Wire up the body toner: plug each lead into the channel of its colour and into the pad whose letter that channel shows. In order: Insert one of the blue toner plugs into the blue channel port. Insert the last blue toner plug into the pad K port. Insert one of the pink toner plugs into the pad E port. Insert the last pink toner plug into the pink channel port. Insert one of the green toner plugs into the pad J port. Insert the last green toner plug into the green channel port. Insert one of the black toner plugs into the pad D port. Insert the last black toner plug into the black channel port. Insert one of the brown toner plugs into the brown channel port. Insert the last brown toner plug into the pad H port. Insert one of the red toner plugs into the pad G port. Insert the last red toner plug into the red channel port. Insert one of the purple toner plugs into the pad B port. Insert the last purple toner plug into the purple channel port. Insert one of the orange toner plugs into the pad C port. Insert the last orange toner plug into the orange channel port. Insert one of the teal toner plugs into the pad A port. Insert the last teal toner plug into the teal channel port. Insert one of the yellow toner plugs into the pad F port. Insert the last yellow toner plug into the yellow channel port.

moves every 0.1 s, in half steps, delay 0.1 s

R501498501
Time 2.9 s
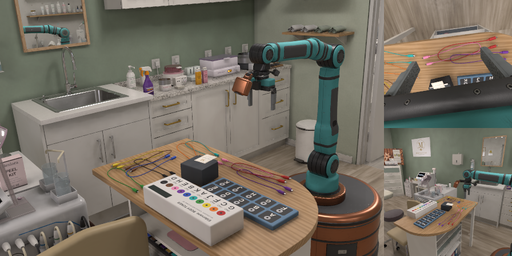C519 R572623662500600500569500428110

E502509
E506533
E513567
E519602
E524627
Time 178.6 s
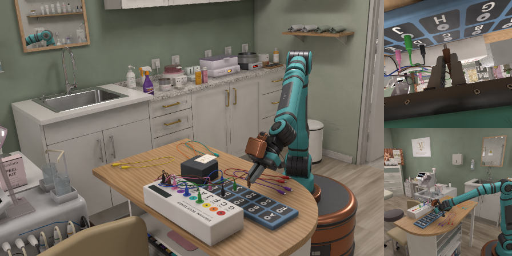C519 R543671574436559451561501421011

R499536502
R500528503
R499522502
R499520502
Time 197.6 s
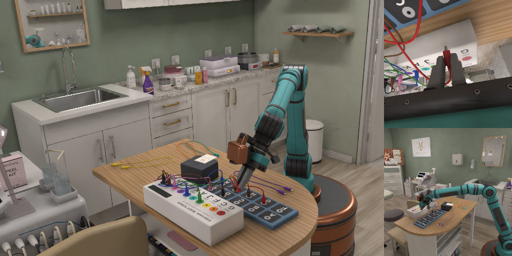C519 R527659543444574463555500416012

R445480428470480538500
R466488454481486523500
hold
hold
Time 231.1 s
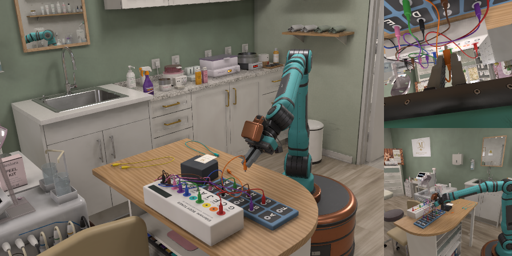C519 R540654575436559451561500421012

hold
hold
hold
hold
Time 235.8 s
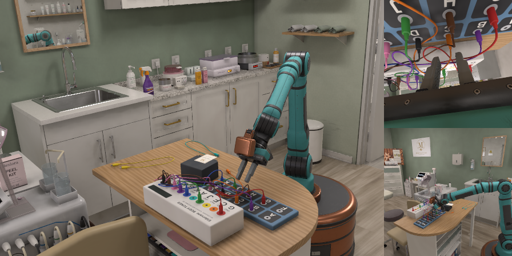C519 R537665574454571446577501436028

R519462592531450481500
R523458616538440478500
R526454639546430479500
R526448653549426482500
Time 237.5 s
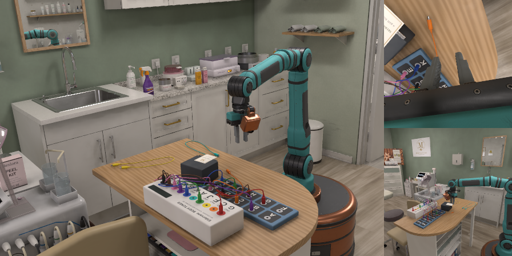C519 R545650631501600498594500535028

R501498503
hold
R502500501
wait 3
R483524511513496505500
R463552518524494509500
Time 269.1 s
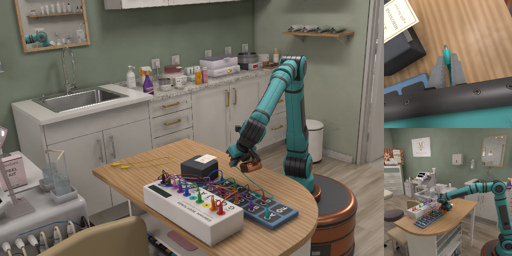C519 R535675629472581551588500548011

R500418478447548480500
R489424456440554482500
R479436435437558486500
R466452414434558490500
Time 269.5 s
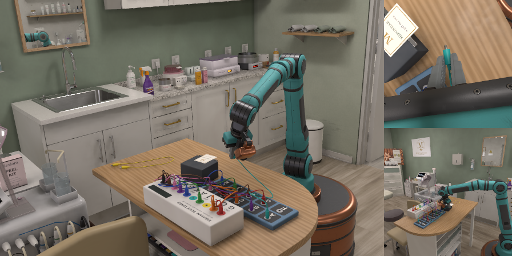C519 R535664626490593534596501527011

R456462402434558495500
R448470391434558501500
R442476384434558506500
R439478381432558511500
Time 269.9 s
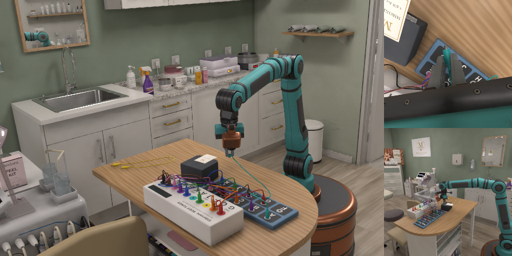C519 R528657609499600498600500491011

R434478379434558516500
R433476381435560524500
R430476383438560529500
R428474384440560534500
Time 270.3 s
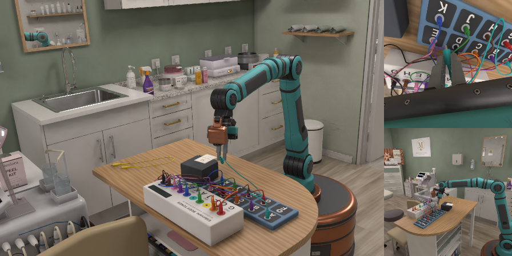C519 R519654593488595470593500464011

R428474388443558539500
R431474394447554540500
R438476405454550539500
R451478421462540536500
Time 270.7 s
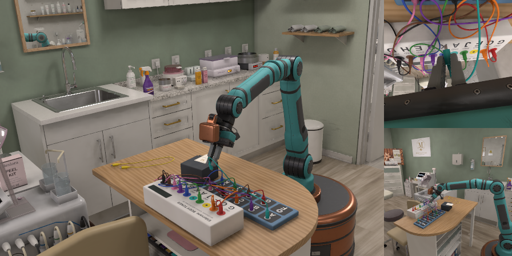C519 R508650575460578452577501436011

R463480438472532529500
R479486461481520520500
hold
hold
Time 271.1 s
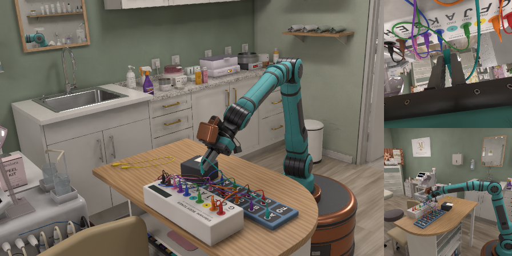C519 R501648565438561450563500422011

hold
hold
hold
R488498486
R475500468
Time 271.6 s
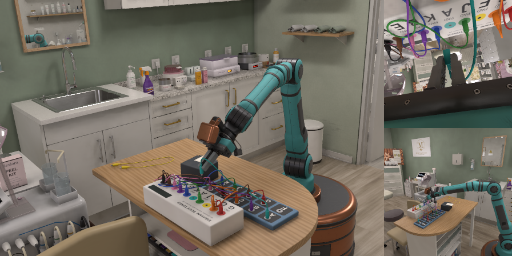C519 R500647563436558450562500421011

R459510448
R453524440
R459544448
R470562464
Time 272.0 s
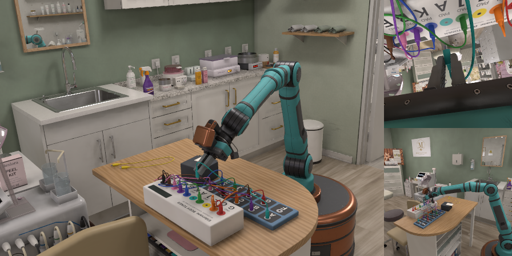C519 R495650556436559450562500421011

R485564481
R493560492
R498546499
R499536502
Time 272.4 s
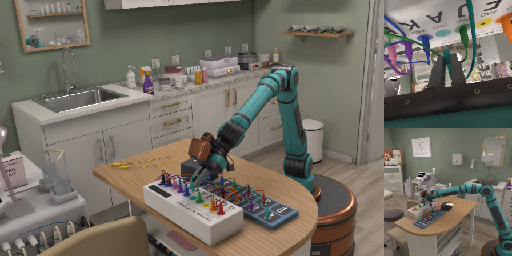C519 R492660552436558450562500421011

R500528503
R500524503
R499522502502500497500
R497524500505500494500
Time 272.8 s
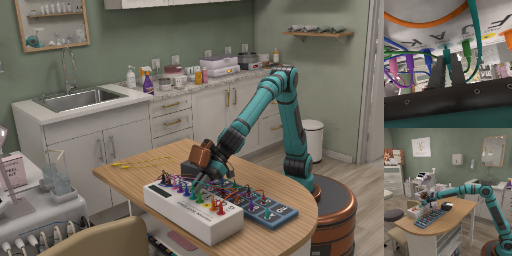C519 R492664552436558450562500421011

R497522500
hold
hold
hold
R499508502
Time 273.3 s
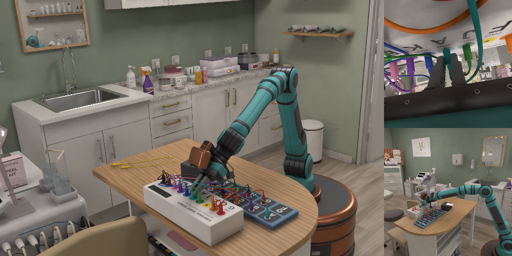C519 R492665552437559450562500421011

R499502502502500497510
R499500502502500497508
R499494502
hold
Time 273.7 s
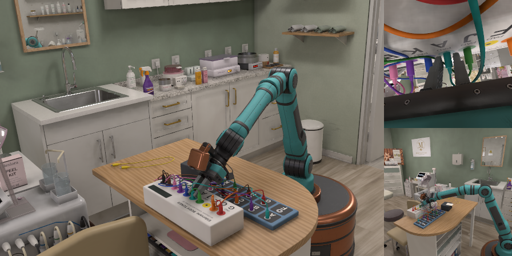C519 R491667551438561451562500421019

R503490505
R517472514
R529444525501496498500
R535406530504490495500
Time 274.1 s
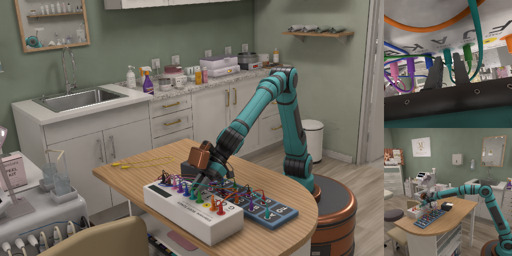C519 R492665552438561451562500421019

R525382533508480493509
R501398540512468489500
R479428553514458486500
R463458564518450484500
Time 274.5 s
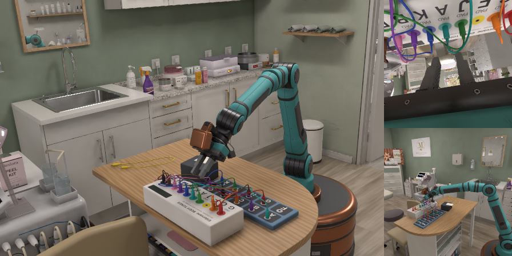C519 R495649558446565448570501428028

R446480580520442483500
R438496594525434484500
R427510610528428484500
R422518619531424486500
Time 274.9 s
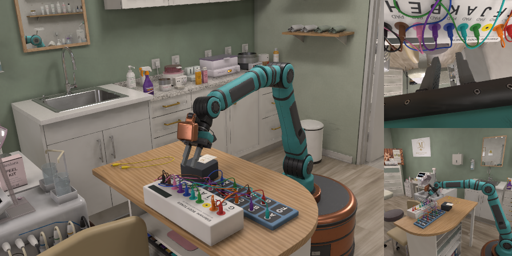C519 R487646570469576443588501453028

R418524626532424489500
R414526628536424494500
R413530631536424497500
R412530633538422501500
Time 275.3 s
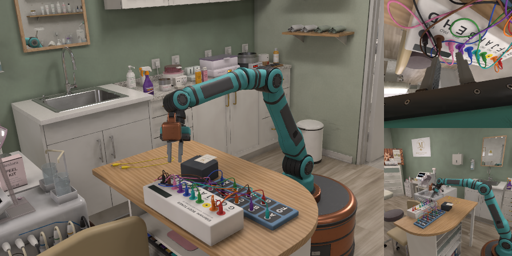C519 R474650589495587450600501491028

R409530633538422505500
R406528636537424509500
R405528635536424513500
R403528634535424514500
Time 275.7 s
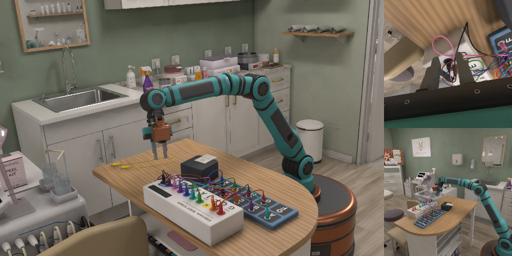C519 R460655609509594469595501532028

R401526633536424519500
R400526633533424522500
R398526631530426527500
R396524632527426530500
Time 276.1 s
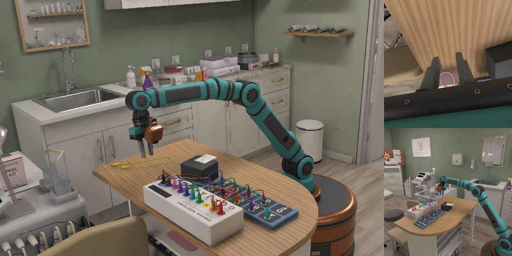C519 R445659629509599489574501568028

R394526629524424533500
R394524629522424534500
R394524626518424536500
R392522624515424537500
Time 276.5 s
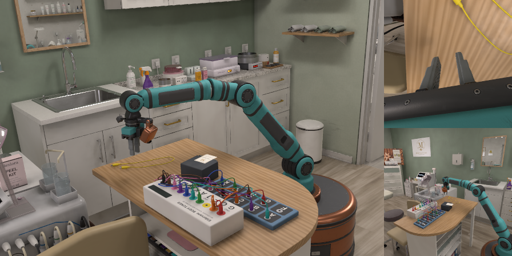C519 R428663649494600501541502591028

R395520617511426539500
R401518610506430538500
R416516595503440532500
R433510575502452526500
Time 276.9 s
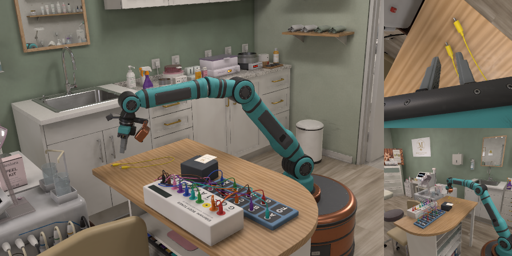C519 R410667669474596498498501600028

R455506551502468520500
R476502528501482512500
hold
hold
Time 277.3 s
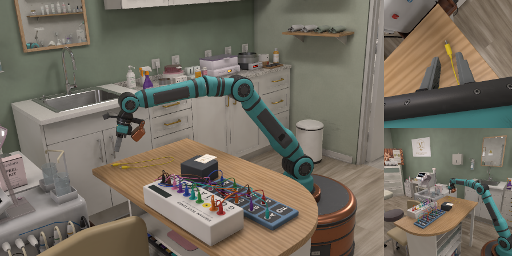C519 R405668676466594494484500599028

hold
R502498500
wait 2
R504496499
R505496497
hold
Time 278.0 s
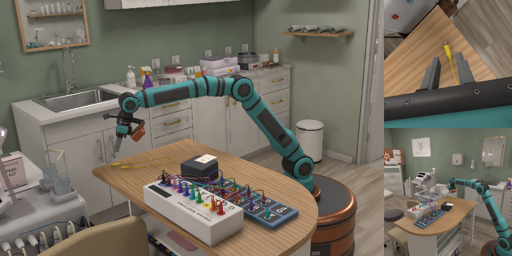C519 R404668676466594494484500599028

hold
hold
R496520499497502516500
R492544497495502530500
R490570496493504541500
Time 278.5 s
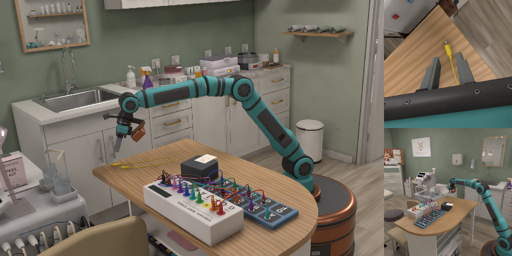C519 R404670675463593494484500599028

R491578494493504543500
R494576497494502536500
R498566498496500524500
R502544498498500512500
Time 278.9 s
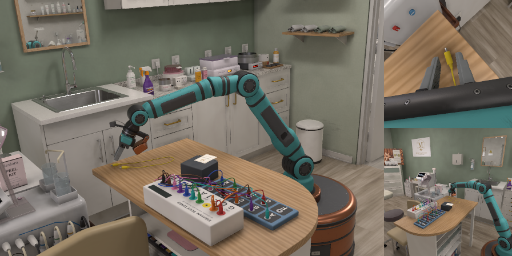C519 R402681675446584492486500599028

R502526500
hold
R502502500
hold
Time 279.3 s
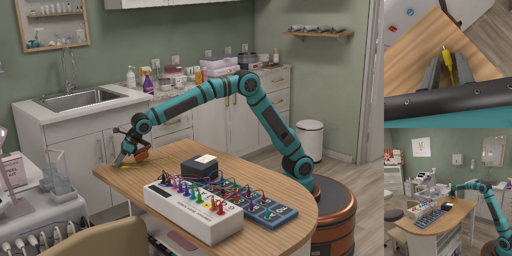C519 R402687675442581491486500599028

R502498500500500500472
hold
hold
hold
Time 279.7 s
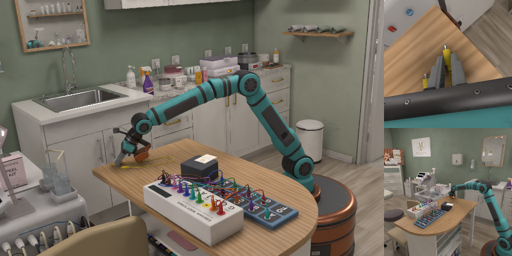C519 R402687675442581492486500599012

R502490498
R502476498
R502452498
R504424501
R504422501
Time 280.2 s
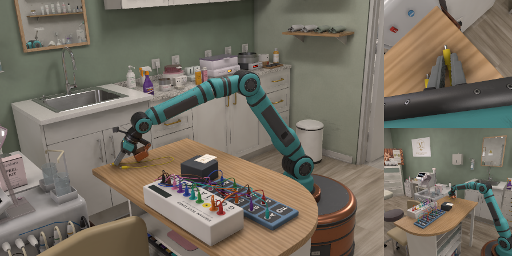C519 R402683675442581491486500599012

R502442500
R502470500
hold
hold
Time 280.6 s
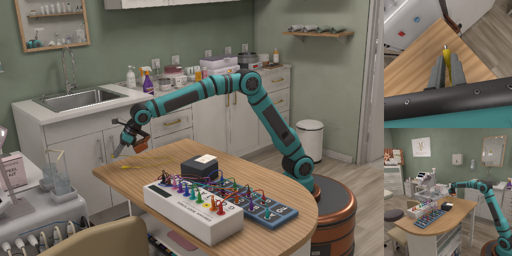C519 R402675675442581491486500599012

hold
hold
R506466501500502500500
R512436504500504498500
R533400509501512494500
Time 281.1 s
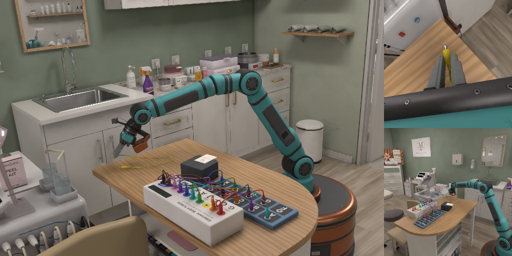C519 R402675675442581492486500599012

R556384516502522486500
R580380522501534480500
R600384528500544474500
R613392532499550472500
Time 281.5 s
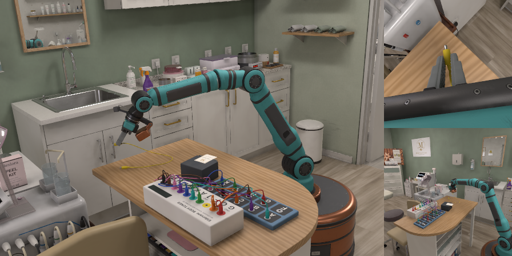C519 R409659676446584497495500600012

R622398533498552468500
R629402532496554468500
R630404531493556467500
R632406530491556467500
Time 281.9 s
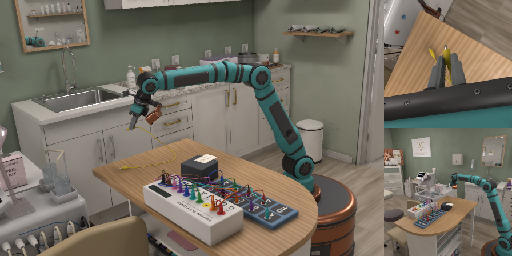C519 R426643681460591508522501598012

R632406529488556468500
R633406528484556470500
R633406528482556471500
R632406526480556472500
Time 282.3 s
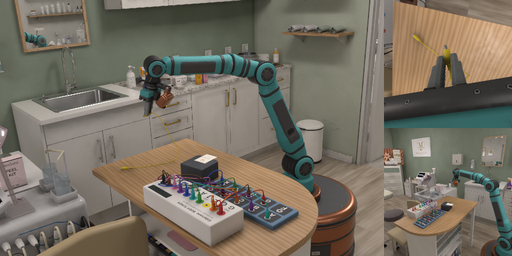C519 R446629686479597512549500587012

R630404525479556473500
R631404524477556475500
R629404522476556476500
R631404521474556478500
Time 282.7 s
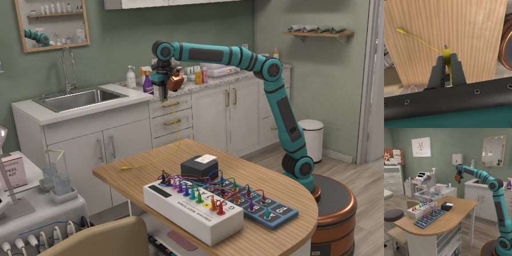C519 R466615690495600504573500568012

R629406519471556482500
R631408510470554484500
R632412500471550486500
R637420484470546488500
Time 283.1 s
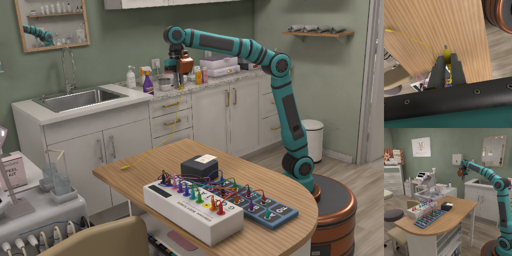C519 R485600693505599489590500543012

R636430468471542491500
R637444448473536493500
R634456432477528494500
R630470417480520496500
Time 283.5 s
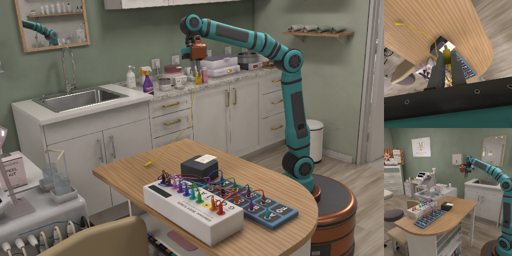C519 R506589689506596473598500521012

R624482406482514497500
R619490400484510498500
R618496396484508498500
R616498394486506498500
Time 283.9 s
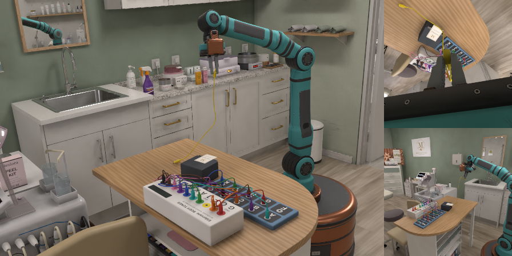C519 R525586675504593464599500511012

R615498391486504499500
R616498392486504499500
R615500391486504499500
R614500392486504499500
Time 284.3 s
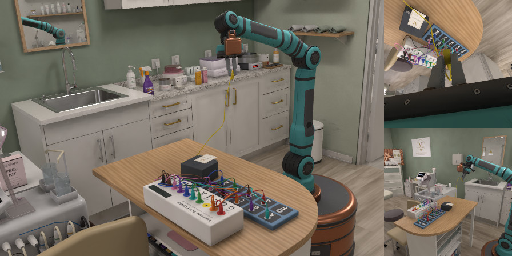C519 R545586656504590456600499507012

R614500391486504499500
R613498393486504501500
R614500392486506499500
R613498393486506499500
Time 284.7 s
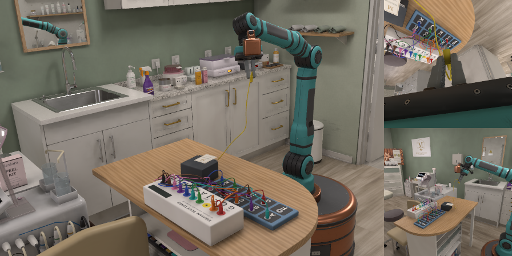C519 R560586642503587451600499505012

R614498392486506499500
R613500391486504500500
R612502390486504500500
R607506387484504500500
